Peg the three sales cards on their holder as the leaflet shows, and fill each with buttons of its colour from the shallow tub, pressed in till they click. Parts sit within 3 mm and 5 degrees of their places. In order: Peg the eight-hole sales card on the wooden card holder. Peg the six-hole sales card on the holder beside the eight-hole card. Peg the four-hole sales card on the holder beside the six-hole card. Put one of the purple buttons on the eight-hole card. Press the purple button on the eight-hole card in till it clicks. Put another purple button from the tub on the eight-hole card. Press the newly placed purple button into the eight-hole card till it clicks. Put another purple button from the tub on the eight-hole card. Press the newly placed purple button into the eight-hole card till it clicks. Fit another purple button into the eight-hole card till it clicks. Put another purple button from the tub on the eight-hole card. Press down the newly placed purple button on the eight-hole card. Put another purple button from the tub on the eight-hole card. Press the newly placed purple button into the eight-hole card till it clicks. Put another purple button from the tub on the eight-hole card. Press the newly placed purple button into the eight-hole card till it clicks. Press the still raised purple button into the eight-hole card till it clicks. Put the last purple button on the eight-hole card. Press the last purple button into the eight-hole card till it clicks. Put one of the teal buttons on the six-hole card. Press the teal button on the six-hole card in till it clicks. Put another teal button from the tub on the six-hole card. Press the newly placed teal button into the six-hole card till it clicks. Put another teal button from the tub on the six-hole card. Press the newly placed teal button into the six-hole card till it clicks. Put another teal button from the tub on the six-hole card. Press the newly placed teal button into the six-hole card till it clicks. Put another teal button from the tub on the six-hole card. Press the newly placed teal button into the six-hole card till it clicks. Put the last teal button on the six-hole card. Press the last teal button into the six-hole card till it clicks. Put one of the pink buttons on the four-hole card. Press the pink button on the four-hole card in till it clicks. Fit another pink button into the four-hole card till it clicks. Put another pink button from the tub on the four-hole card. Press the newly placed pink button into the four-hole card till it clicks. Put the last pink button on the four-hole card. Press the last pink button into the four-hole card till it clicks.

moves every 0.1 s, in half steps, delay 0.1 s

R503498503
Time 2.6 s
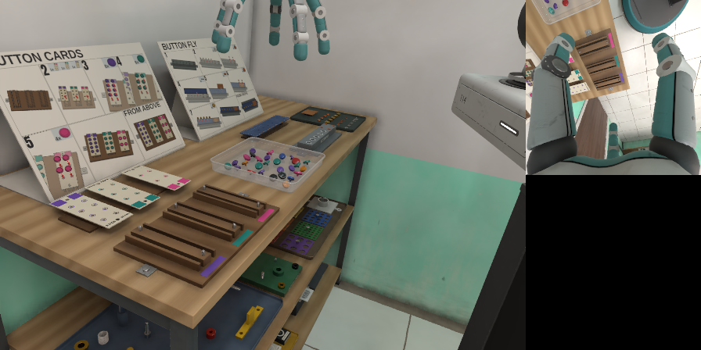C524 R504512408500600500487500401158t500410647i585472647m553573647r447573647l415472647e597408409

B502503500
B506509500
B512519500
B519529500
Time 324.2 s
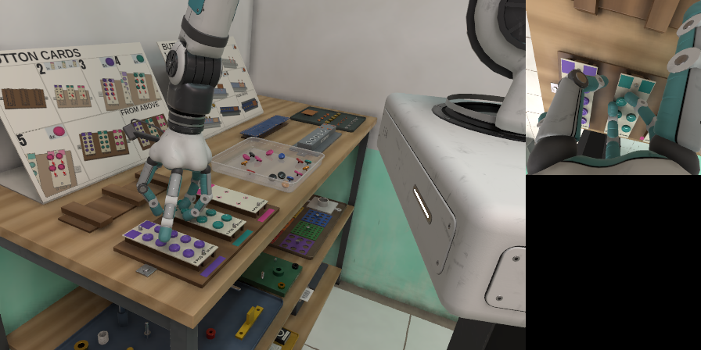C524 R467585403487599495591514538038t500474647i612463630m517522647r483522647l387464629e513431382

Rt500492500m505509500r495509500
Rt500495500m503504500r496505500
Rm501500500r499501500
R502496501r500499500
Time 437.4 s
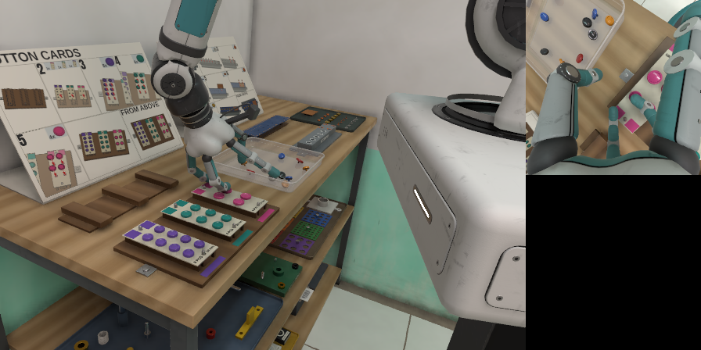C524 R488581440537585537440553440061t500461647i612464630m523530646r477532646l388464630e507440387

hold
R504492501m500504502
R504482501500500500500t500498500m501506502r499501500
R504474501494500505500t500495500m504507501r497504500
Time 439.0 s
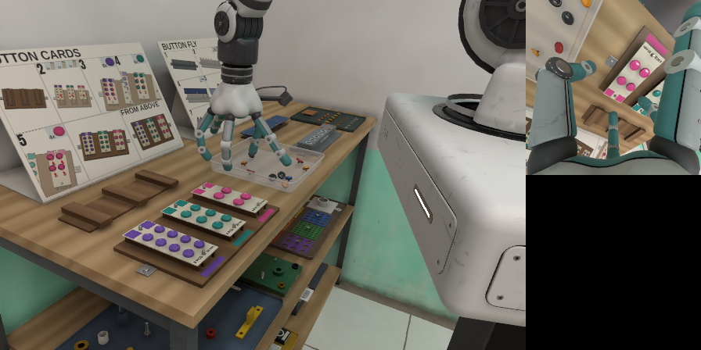C524 R491570437501600501429502429089t500447647i612464630m531542646r469543646l388464630e529425390

R503500499499500502500
R501498498
hold
hold
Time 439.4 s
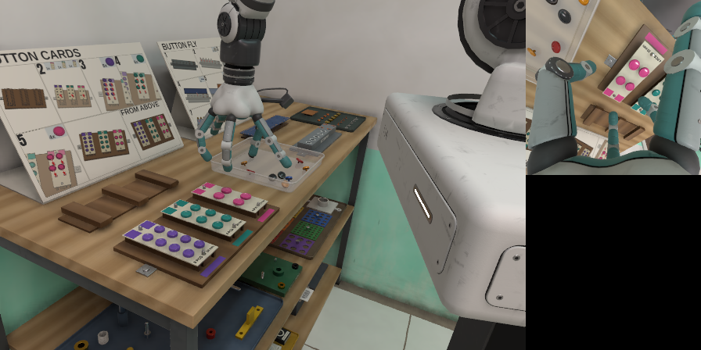C524 R491571437500600500429500429089t500447647i612464630m531542646r469543646l388464630e529425390

hold
hold
hold
hold
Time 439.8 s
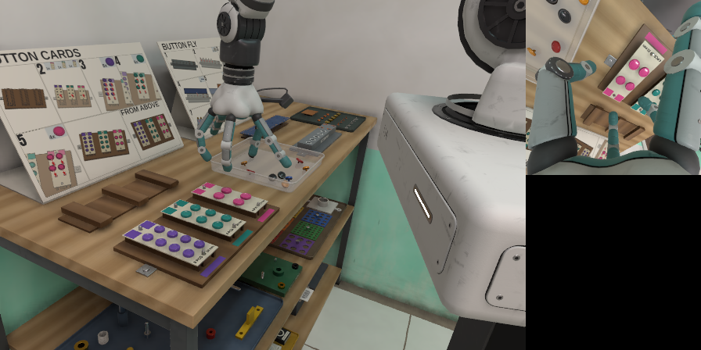C524 R491571437500600500429500429089t500447647i612464630m531542646r469543646l388464630e529425390

hold
hold
hold
hold
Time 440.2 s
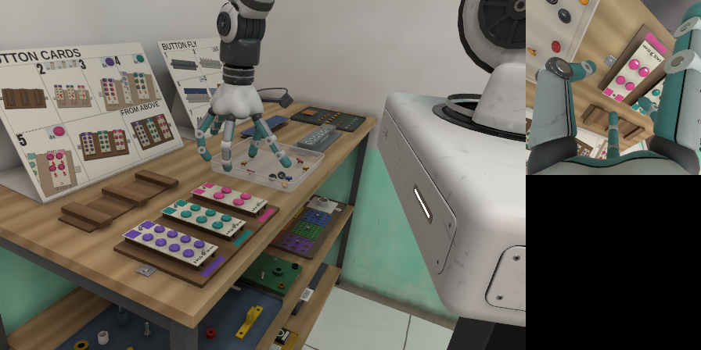C524 R491571437500600500429500429089t500447647i612464630m531542646r469543646l388464630e529425390

done
